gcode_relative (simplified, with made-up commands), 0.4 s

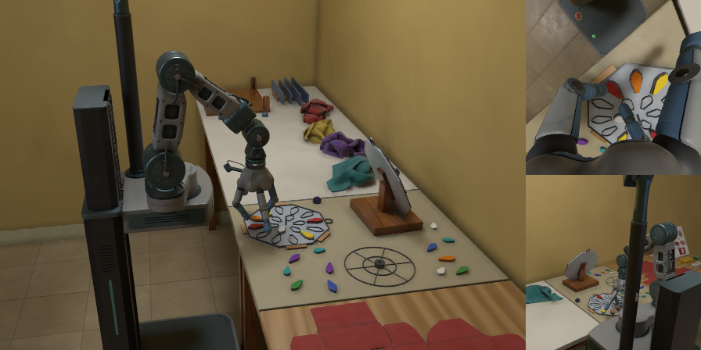R 289 -146 54, 0 0 -100, 99 11 0, 34, tips 0 -27 157, 124 0 138, 0 27 158, -124 0 138. Base. Camera 22 -1645 884, 17 89 -42, 98 -19 0

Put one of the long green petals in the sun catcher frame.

G91 G1 X15.8 Y-8.3 Z82.3 A0.0 B-0.2 C0.0 S34.7
M100 (middle) 0.0 0.5 -1.0
